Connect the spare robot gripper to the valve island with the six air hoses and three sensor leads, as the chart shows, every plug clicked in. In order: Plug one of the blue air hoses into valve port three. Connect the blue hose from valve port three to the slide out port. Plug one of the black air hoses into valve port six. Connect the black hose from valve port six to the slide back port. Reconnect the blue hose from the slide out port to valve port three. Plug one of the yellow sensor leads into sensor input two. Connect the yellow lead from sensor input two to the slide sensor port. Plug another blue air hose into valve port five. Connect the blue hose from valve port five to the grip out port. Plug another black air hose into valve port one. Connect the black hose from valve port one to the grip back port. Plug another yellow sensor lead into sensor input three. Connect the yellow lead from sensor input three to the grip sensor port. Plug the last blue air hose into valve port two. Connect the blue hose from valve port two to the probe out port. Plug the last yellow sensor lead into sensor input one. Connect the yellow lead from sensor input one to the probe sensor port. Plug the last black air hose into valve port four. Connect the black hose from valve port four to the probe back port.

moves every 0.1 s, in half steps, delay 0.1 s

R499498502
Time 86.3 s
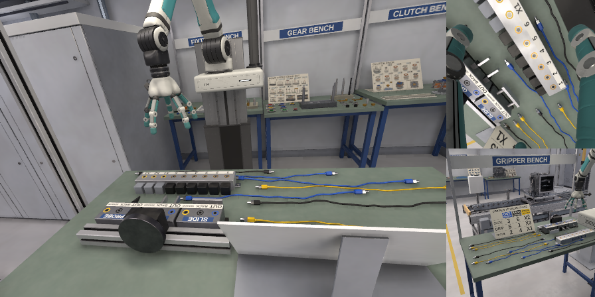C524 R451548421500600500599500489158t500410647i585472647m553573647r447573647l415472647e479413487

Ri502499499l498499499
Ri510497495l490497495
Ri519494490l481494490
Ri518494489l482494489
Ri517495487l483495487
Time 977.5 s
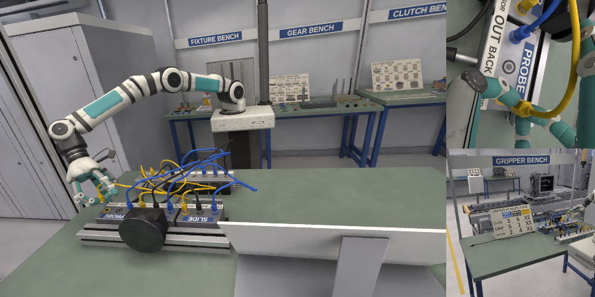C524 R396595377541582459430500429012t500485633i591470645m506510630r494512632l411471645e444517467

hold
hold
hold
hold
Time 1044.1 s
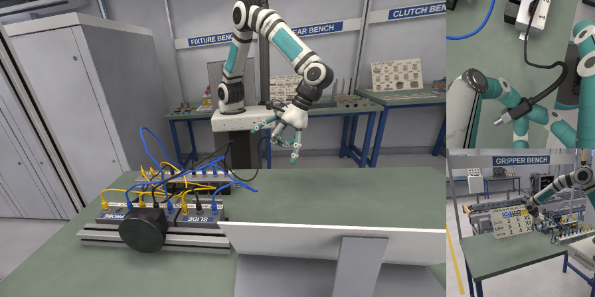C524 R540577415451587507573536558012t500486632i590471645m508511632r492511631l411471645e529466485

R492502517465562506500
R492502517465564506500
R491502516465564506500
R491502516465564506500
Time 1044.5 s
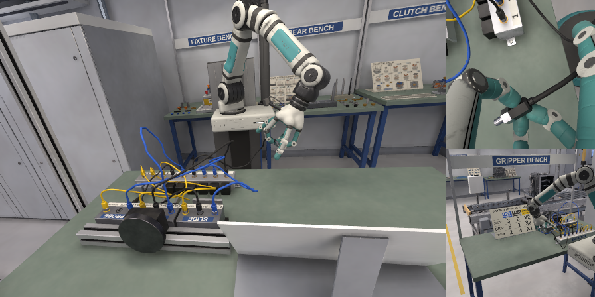C524 R539578418450586508587549508012t500486632i589471645m508511632r492511631l411471645e529465486

R491502516465564503500
R491504516463562499500
R490504517466560492500
R488506516468560483500
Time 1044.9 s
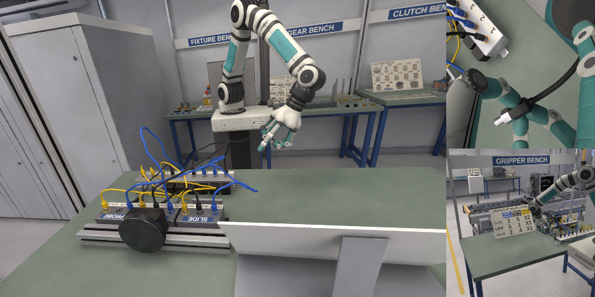C524 R537579421453588508577545456012t500486632i589471645m508511632r492511631l411471645e526463489

R486508515471560475500
R488510513474560468500
R488510513478560463500
R486510515481560463500
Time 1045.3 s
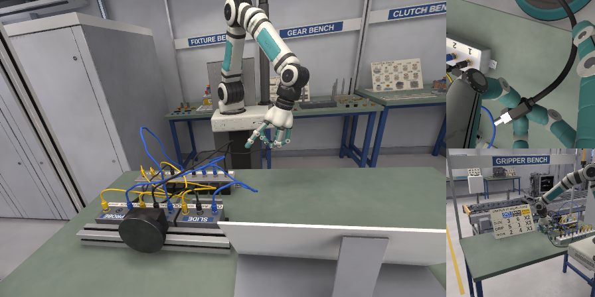C524 R536582424474596505554519418012t500486632i589471645m508511632r492511631l411471645e519460496

R486510515486560462500
R486510515489560462500
R485512514493558462500
R481516516499554464500t500511492m497491494r503492495
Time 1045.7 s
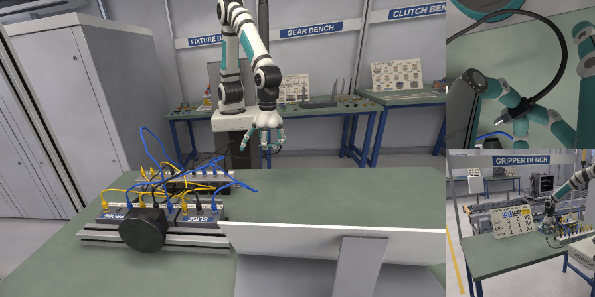C524 R534585426503600500515500401012t500486632i589471645m508511632r492511631l411471645e513457503

R475522513500544470500
R464532511501532478500
R458542516502518487500
R456552525
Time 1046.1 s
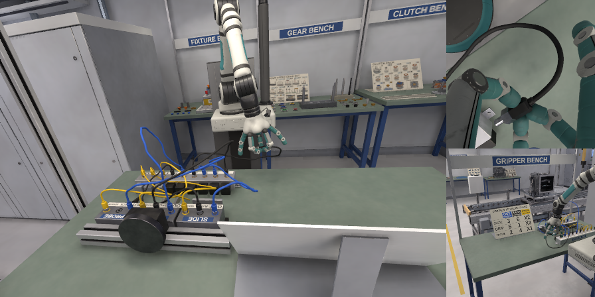C524 R529591428522597497485500401012t500486632i589471645m508511632r492511631l411471645e509458501

R462558527
R472560521
R475552506
R476542489
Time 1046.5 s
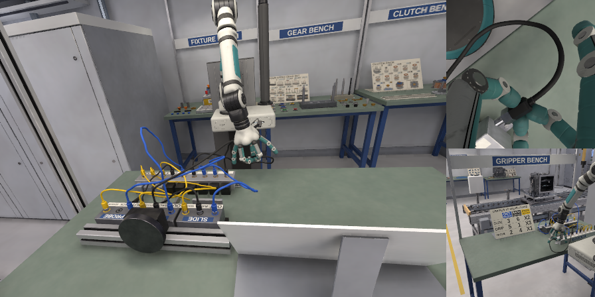C524 R522603433524597497484501401012t500486632i589471645m508511632r492511631l411471645e507460493

R475528476
R474514475
R477504478
R482500484
